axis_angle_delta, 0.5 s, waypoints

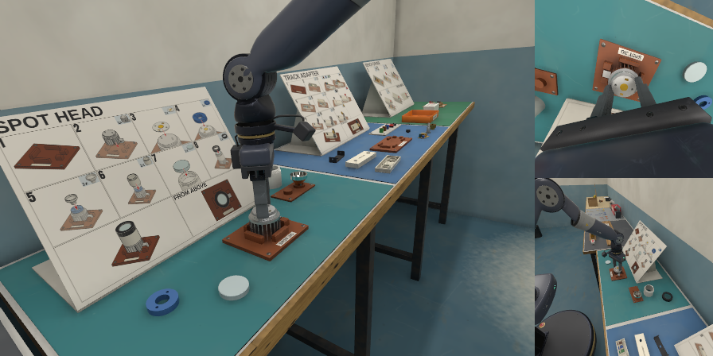R 556 202 64, -1 0 -100, -62 78 0, 41. Base. Camera 188 565 308, 65 -67 -35, -74 -67 -8

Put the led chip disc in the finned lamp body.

position: 0.0 0.0 0.0; gripper: 6.2
base: 0.0 0.0 0.0
